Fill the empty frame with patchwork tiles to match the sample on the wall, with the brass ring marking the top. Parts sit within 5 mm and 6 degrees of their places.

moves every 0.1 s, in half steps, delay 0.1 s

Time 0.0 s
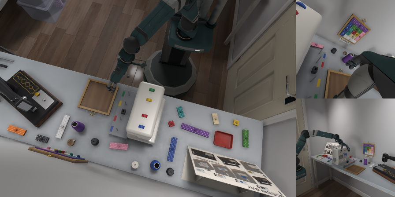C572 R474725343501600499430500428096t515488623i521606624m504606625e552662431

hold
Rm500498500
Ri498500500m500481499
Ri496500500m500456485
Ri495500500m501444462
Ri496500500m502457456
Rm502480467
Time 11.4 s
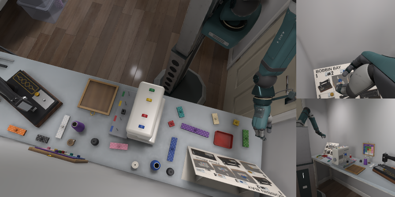C572 R634687272557566451435500424014t515527625i515567625m506544574e618578365

R496498501
hold
hold
hold
hold
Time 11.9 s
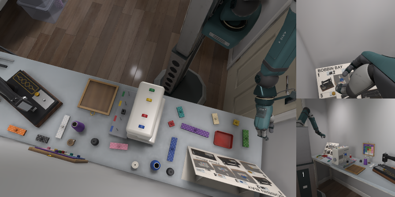C572 R635686272557566451435500424014t515527625i515567625m506544574e618578366

R488516503500502500500 B500500500
R475534506500506500500
R462554506500508500500
R453566509500510500500
R443580511500512500500
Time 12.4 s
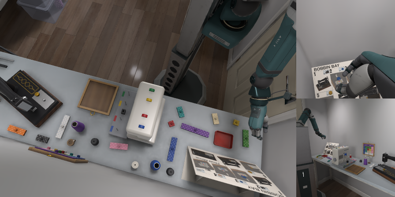C572 R629695273555566449432500427014t515527625i515567625m506544574e616584358

R437588512500514500500
R436592515500514500500
R434592515500514500500
R434592515500514500500
R432592517500514500500
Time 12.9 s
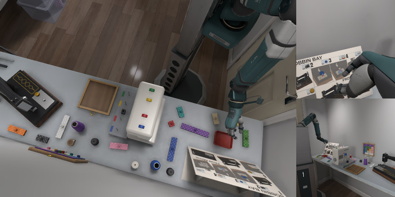C572 R613718276549566443424500435014t515527625i515567625m506544574e608601341

R432592517498514500500
R432592517500516500500
R432592517500516500500
R434590515500514500500
R438588514500514500500
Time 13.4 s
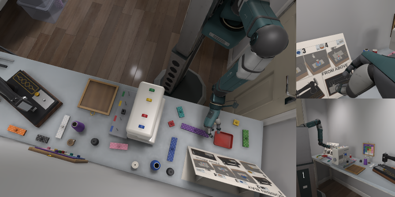C572 R596742280541566437416500446014t515527625i515567625m506544574e597624331

R444584515500512500500
R452576513500510500500
R461568511500508500500
R473558506500506500500
R484546504
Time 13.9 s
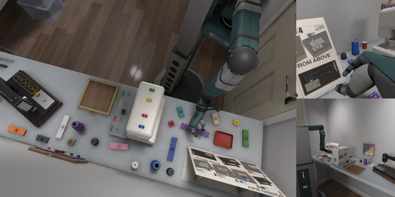C572 R584763283535566433411500454014t515527625i515567625m506544574e589644329

R493526504
R497510503
hold
hold
R505506513
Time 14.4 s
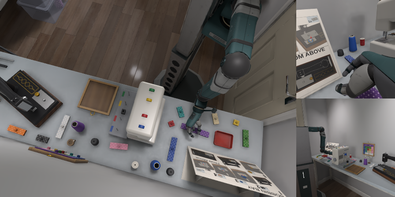C572 R583768283534566433411500455014t515527625i515567625m506544574e588647329

R511516528
R515526540
R518530541
R515534529500498500500
R508536517
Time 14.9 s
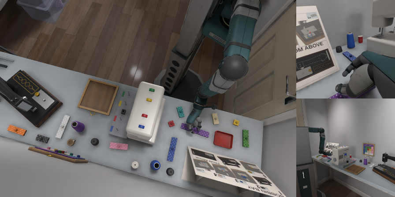C572 R586773291534566433411500455014t515527625i515567625m506544574e589654329

R504532509
R501524504
R500512500
hold
R500500500
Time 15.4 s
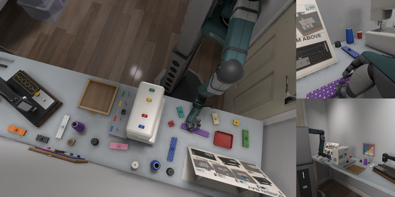C572 R587779293535566433411500454013t515527625i515567625m506544574e589660329

hold
Rt500507500i500496500
hold
R500502500i500496500
Rt500506500i500495500
Rt499505500i500495500
Rt499506499i500495500
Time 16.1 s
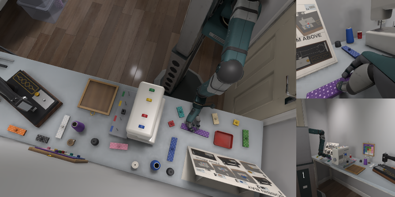C572 R587779293535566433411500454004t516534625i516562626m506544574e589660329

Rt499503499i500498500
Rt500507497i501495498m500500499
Rt500510496i502491496m500500497
hold
Rt500507498i501494498m500500497
Rt499504499i500496499m500500497
Rm500500497
Rm500500497
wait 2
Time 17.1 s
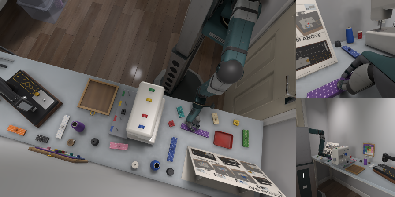C572 R587780293535566433411500454002t516535624i516560625m506544568e589660329

R500496500
R498482502
R497464507
R496448517500502500500
R494438530500504500500
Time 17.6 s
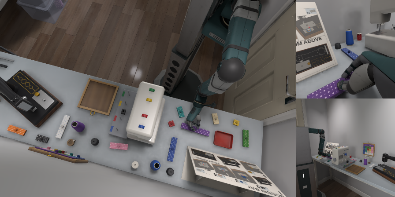C572 R586773294534566433411500455002t515535624i516560625m506544568e588654329

R495434548500506500500t501505499
R498436562498506500500t501506499i501494499
R506450579498506500500t501507498m500500499
R510468590500506500500t501508498i501492498m500500498
R513486591500506500500t501509497i501491497m500500497
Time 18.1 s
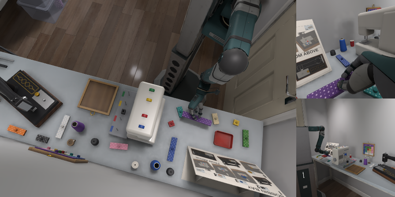C572 R586759312530566432408500460001t515536624i516561626m506544567e584644331

R512500588500508498500i501490497
R506506579498510498500m500501498
R497508568498510500500t502509497m500501498
R492508555500510500500
R491508541500510500500t501508498i501492498
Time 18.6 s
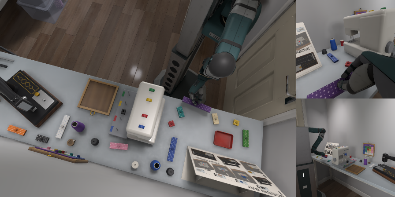C572 R586759331524566429405500467002t516536624i516560626m507545563e577655333

R493504524t501505499i501495499
Rt500504499i500496499m500499502
Ri501496498m500499503
Rm500499504
hold
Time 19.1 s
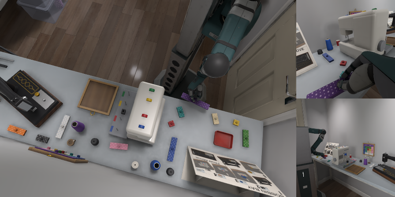C572 R586760334522566428405500470002t516536625i516561625m507544566e575658335

B494500505
B484500515
B473499527
B463499538
R500500502 B453498546
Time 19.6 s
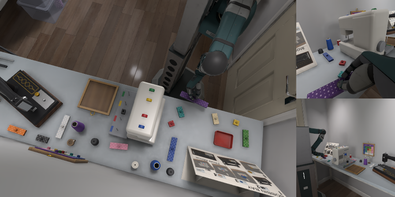C572 R583760339527566430407500464002t516536625i516561625m507544567e573658339

B445497553
B438497559
B434496562
B431496566
B432496565
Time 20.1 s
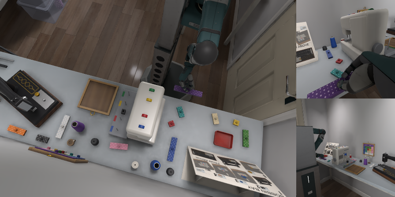C572 R573760354542566437417500444002t516536625i516561625m507544567e563658351

B433496563
B437496560
B442497554
B449497547
B458498539
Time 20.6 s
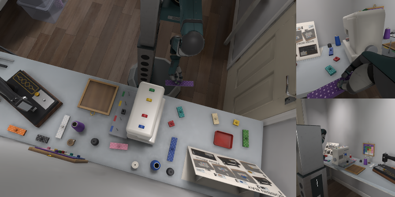C572 R560760365554566448431500428002t516536625i516561625m507544567e551658361

B469499529
B480499518
B490499508
R502500500 B493499499
B487499491
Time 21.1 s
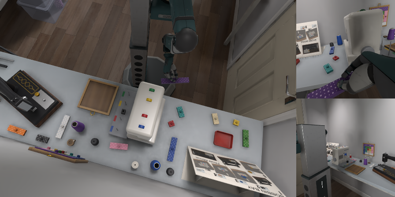C572 R555760368557566451435500424002t516536625i516561625m507544567e546658363

B475500484
B463500476
R494498499 B453501470
B446501465
B439502461
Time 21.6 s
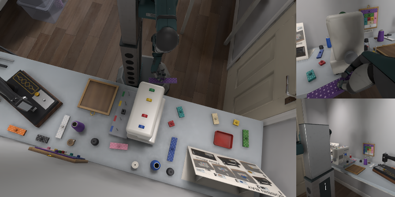C572 R528760368553566446429500430002t516536625i516561625m507544567e519658364

R498500500 B434502459
B431503457
B431503456
B433503458
B436502462
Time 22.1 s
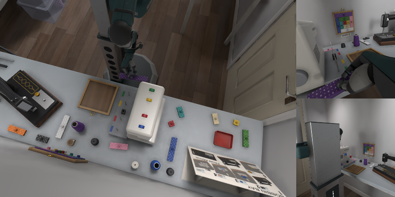C572 R481760374544566439419500441002t516536625i516561625m507544567e471658371

B441502465
B448502468
B457502474
B468501482
B478501489
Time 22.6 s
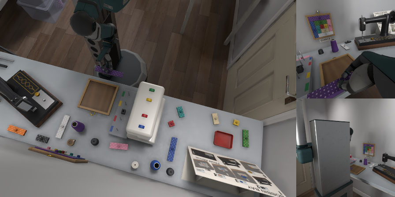C572 R448760383538566435413500450002t516536625i516561625m507544567e438658381

R502500500 B490501495
R502500500
hold
hold
Rt501505499m500500501
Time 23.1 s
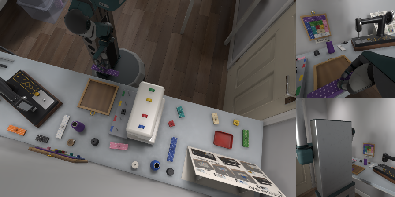C572 R446760384537566434413500451002t516536625i516561625m507544567e435658382

hold
hold
R496502482 B500500500
R490502463
R483504444
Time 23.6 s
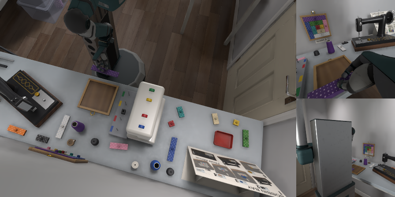C572 R444760380537566434413500451002t516536625i516561625m507544568e435655382

R480506431500500502500
R475508416i500494499
R472510406502498502500t501506498m500500499
R472512402t502507498i501492498m500501498
R472514402503498503500t501508497m500500497
